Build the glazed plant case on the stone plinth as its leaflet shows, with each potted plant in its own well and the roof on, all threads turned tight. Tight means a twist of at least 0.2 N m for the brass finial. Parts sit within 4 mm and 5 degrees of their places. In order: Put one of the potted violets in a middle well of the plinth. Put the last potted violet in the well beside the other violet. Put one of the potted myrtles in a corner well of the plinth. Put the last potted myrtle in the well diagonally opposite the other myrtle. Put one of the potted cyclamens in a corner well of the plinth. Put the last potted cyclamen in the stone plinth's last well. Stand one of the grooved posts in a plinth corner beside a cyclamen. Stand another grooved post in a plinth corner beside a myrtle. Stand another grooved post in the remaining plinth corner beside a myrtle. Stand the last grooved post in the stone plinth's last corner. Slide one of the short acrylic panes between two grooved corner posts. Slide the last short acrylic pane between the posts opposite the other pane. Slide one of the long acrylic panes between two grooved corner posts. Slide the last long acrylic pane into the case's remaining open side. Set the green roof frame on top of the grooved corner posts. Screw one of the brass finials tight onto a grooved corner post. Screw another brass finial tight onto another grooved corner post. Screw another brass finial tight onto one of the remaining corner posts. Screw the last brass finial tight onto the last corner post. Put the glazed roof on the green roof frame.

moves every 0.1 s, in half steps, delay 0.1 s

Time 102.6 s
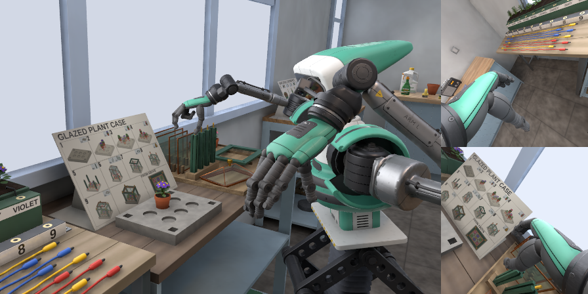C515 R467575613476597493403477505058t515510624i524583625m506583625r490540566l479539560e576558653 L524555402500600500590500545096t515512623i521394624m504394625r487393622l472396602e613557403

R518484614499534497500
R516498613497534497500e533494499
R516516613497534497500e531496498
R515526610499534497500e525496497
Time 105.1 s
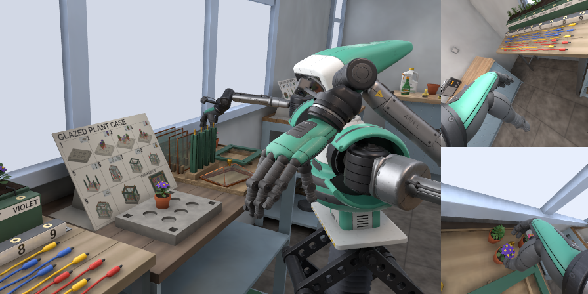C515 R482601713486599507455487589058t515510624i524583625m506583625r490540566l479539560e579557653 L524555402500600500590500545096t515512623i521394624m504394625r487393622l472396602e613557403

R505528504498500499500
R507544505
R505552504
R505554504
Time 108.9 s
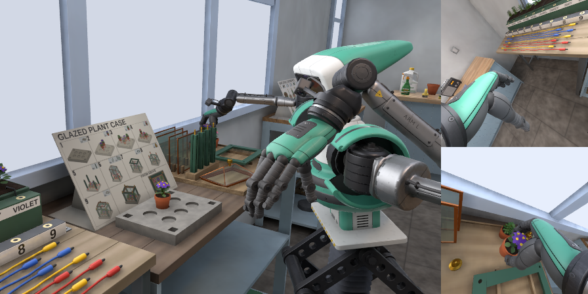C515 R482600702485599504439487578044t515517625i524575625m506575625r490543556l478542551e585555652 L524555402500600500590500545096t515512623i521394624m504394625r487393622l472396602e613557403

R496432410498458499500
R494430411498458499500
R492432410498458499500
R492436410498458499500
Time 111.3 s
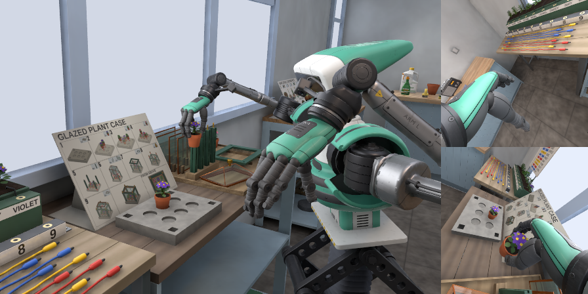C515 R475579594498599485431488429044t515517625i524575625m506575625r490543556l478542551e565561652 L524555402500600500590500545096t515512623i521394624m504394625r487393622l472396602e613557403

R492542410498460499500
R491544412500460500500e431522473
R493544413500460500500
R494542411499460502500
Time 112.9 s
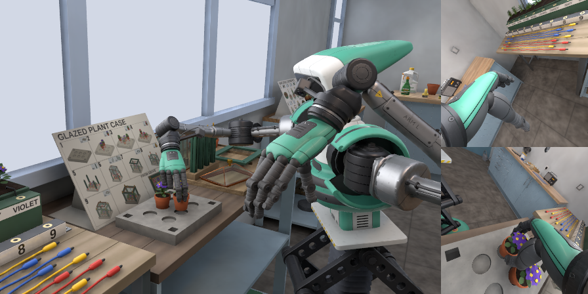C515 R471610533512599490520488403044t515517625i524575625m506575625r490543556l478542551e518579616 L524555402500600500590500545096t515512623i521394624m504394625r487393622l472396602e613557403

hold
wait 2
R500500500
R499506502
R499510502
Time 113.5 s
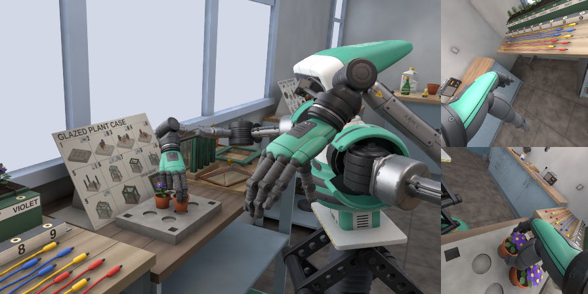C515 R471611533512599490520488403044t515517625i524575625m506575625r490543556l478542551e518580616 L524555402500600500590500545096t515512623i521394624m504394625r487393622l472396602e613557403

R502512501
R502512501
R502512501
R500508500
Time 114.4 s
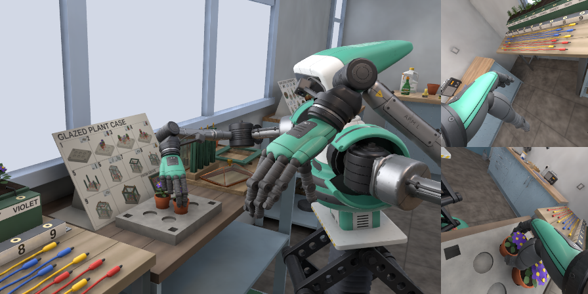C515 R471614533512599490519488403044t515516624i524575625m506575625r490543556l478542551e518581616 L524555402500600500590500545096t515512623i521394624m504394625r487393622l472396602e613557403

Rt500499500i500501500m500501500
Rt500499500i500502500m500502500
Rt500498500i500503500m500503500
Rt500495500i500506500m500506500r500499501l500499501
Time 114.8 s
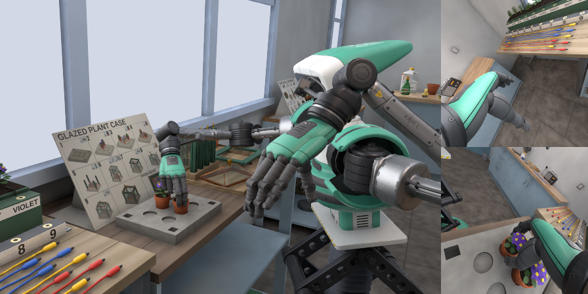C515 R471614533512599490519488403048t515514625i524577625m506577625r490543556l478542551e518581616 L524555402500600500590500545096t515512623i521394624m504394625r487393622l472396602e613557403

Rm500506500r500499502
Rr500498506l501498505
R502500501t500499500r500499504l501499503
Rr500499507l501499505
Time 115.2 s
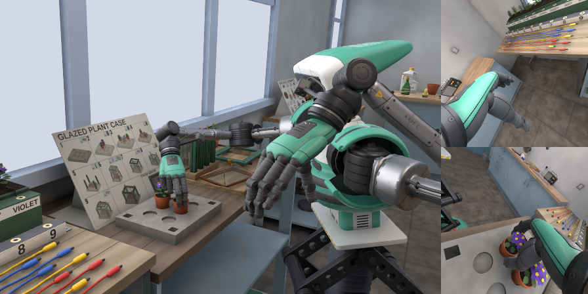C515 R471614533512599490519487403058t515510625i524583625m506583625r490542559l478541553e518581616 L524555402500600500590500545096t515512623i521394624m504394625r487393622l472396602e613557403

Rr500499505l500499504
Rt500501500r500499503l500499504
Rr500500501
Rr500500501
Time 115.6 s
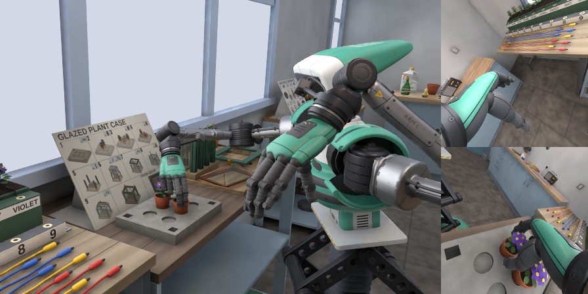C515 R471614533512599490519487403058t515510625i524583625m506584625r490540565l478539559e518581616 L524555402500600500590500545096t515512623i521394624m504394625r487393622l472396602e613557403

R500490500
R500470500
R501444503
R504428506e494466504
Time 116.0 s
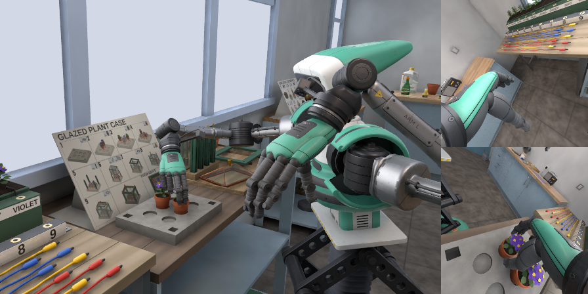C515 R471610533512599490519487403058t515510625i524583625m506584625r490540566l478539560e518580616 L524555402500600500590500545096t515512623i521394624m504394625r487393622l472396602e613557403

R512432518
R520450534
R534474558502500501500
R547490580
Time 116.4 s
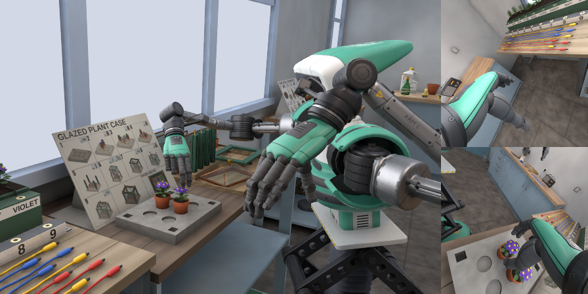C515 R474598538512599490519488403058t515510625i524583625m506584625r490540566l478539560e519575619 L524555402500600500590500545096t515512623i521394624m504394625r487393622l472396602e613557403

R556500595502500501500
R559502603502500501500
R559502603504498502500e583484576
R559502603504498502500
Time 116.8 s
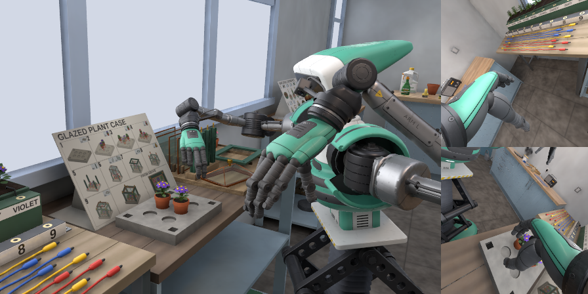C515 R485598557510599491519489402058t515510625i524583625m506584625r490540566l478539560e531575634 L524555402500600500590500545096t515512623i521394624m504394625r487393622l472396602e613557403

R559502603
R561502603502500501500
R561502603502500501500
R561504603502500501500
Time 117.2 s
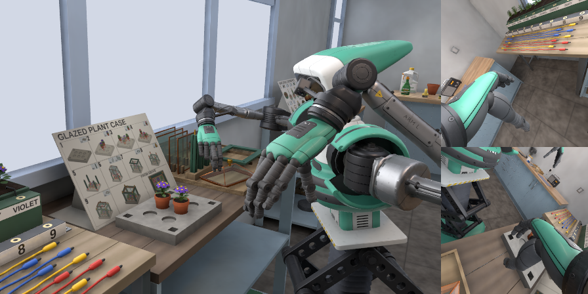C515 R496598577508599493520491402058t515510625i524583625m506584625r490540566l478539560e550570647 L524555402500600500590500545096t515512623i521394624m504394625r487393622l472396602e613557403

R561502603502498501500
R561502603504498502500
R561502603
R559504603502500501500
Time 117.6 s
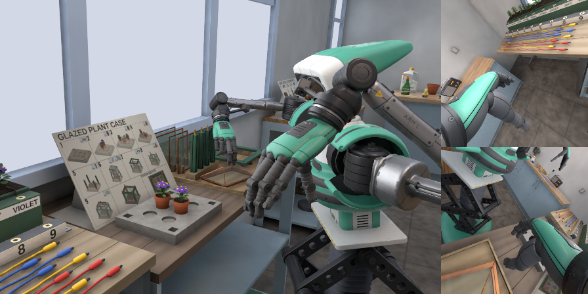C515 R509599598506600494520493402058t515510625i524583625m506584625r490540566l478539560e572560653 L524555402500600500590500545096t515512623i521394624m504394625r487393622l472396602e613557403

R560504605502500501500e586460492
R560502605
R560502605502500501500
R559502603504500502500
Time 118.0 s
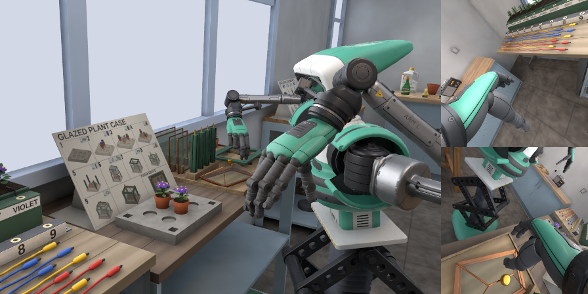C515 R521599618505600495520494402058t515510625i524583625m506584625r490540566l478539560e590551651 L524555402500600500590500545096t515512623i521394624m504394625r487393622l472396602e613557403

R558502604
R558502604504498502500
R560504605
R560502605504500502500
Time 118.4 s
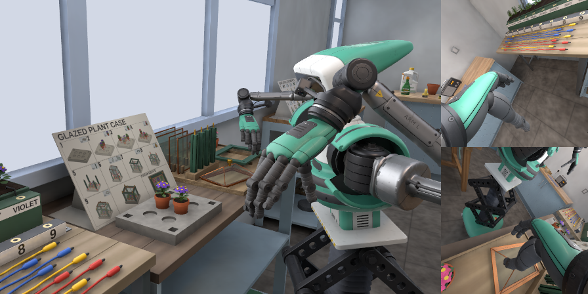C515 R532600639503600497521496402058t515510625i524583625m506584625r490540566l478539560e601546648 L524555402500600500590500545096t515512623i521394624m504394625r487393622l472396602e613557403

R560502605
R560502605504500502500
R559504603
R561504603504500502500
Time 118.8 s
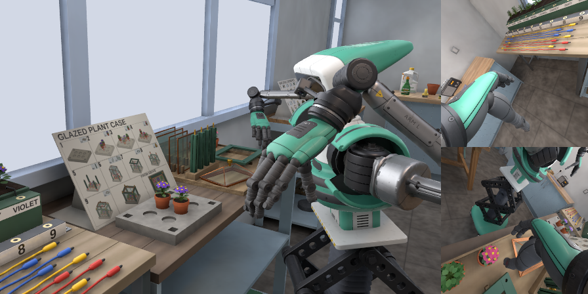C515 R544600660502600498520498402058t515510625i524583625m506584625r490540566l478539560e606545645 L524555402500600500590500545096t515512623i521394624m504394625r487393622l472396602e613557403

R556504599504500502500e489484500
R551502591e482482501
R539502573
R528504548502498501500
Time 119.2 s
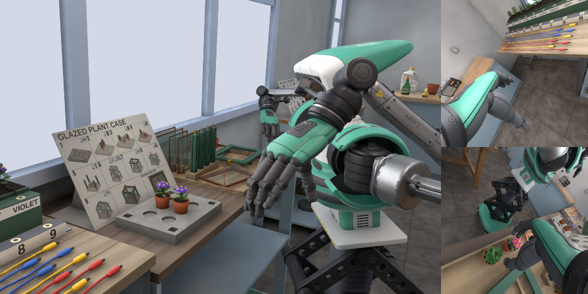C515 R555601678500600499520499402058t515510625i524583625m506584625r490540566l478539560e605543645 L524555402500600500590500545096t515512623i521394624m504394625r487393622l472396602e613557403

R514506528
R506504511
R501500503503500499500
hold
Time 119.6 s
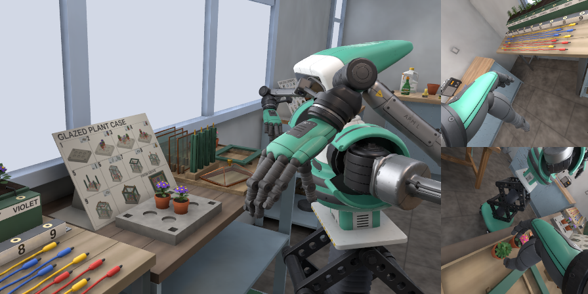C515 R558602683500600499521499402058t515510625i524583625m506584625r490540566l478539560e603544646 L524555402500600500590500545096t515512623i521394624m504394625r487393622l472396602e613557403

R500500500
hold
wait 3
R500512500
R499528502
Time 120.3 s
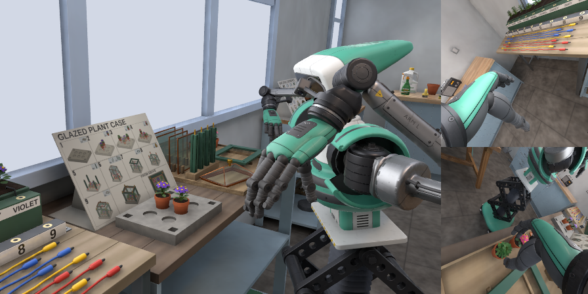C515 R558602683500600500521500402058t515510625i524583625m506584625r490540566l478539560e603543646 L524555402500600500590500545096t515512623i521394624m504394625r487393622l472396602e613557403

R497544501
R498552499
R500554500
R500550500
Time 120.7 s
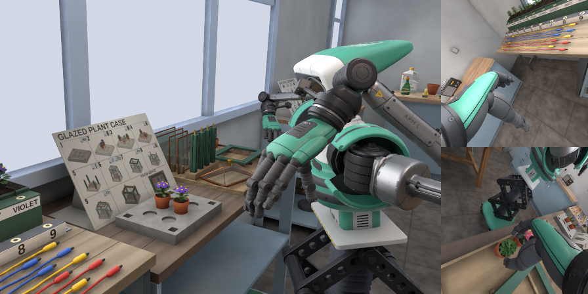C515 R558610683500600500521500402058t515510625i524583625m506584625r490540566l478539560e603545647 L524555402500600500590500545096t515512623i521394624m504394625r487393622l472396602e613557403

R500540500
R500530500
R500516500
hold
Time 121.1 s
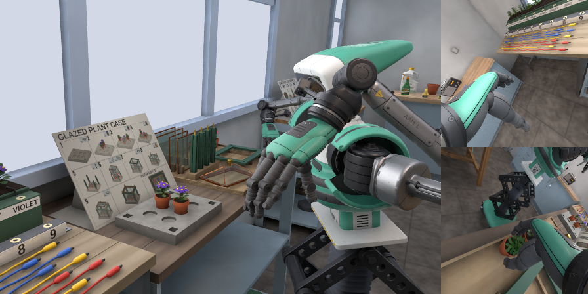C515 R558618683500600500521500402058t515510625i524583625m506584625r490540566l478539560e601547648 L524555402500600500590500545096t515512623i521394624m504394625r487393622l472396602e613557403

hold
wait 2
Rt500504500i500495500m500495500
hold
Rt500504500i500495500m500495500
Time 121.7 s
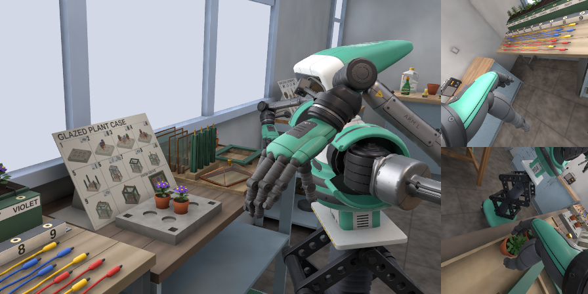C515 R558619683500600500521500402056t515511625i524582625m506582625r490540566l478539560e601547648 L524555402500600500590500545096t515512623i521394624m504394625r487393622l472396602e613557403

Rt500504500i500495500m500495500
Rt500504500i500495500m500495500
Rt500499500i500495500m500495500
Rt500502500i499499500m500499500
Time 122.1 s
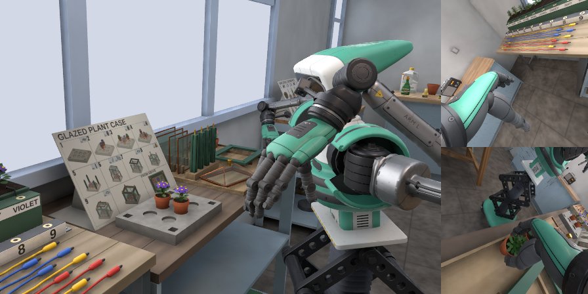C515 R558619683500600500521500402046t515515625i524576626m506576625r490540566l478539560e601547648 L524555402500600500590500545096t515512623i521394624m504394625r487393622l472396602e613557403

Rt501509499i499498500m500498499r500500498l501500499
Rt501516497i499496499m500496498r500500497l501500497
Rt501516497i500494498m500494498r500500497
Rt501515497i499491498m500492498r500500497l501500497
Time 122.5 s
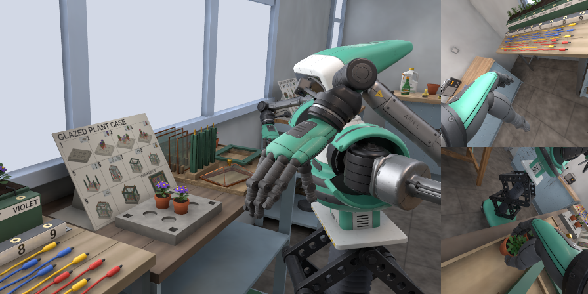C515 R558619683500600500521500402044t515517624i524575626m506575625r490540564l479539558e601547648 L524555402500600500590500545096t515512623i521394624m504394625r487393622l472396602e613557403

Rt501514498m500491498r500500497
Rr500500497l501501498
Rr500500497l500500498
hold
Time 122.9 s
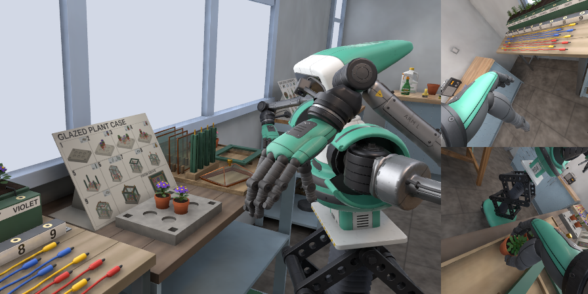C515 R558619683500600500521500402043t515517624i524575625m506575625r490540560l479539555e601547648 L524555402500600500590500545096t515512623i521394624m504394625r487393622l472396602e613557403

R500496500m500493498r500501497l500500498
R500478500
R501454498
R495428491r499501499l500501499
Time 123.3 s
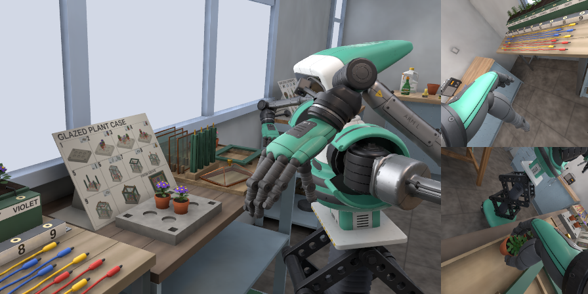C515 R558616683500600500521500402043t515516624i524574625m506575625r490541557l479539552e601547648 L524555402500600500590500545096t515512623i521394624m504394625r487393622l472396602e613557403

R489410480
R479402463e514470486
R472404447t500516497r500501499l500501499e510454482
R460420429498498499500e508456482
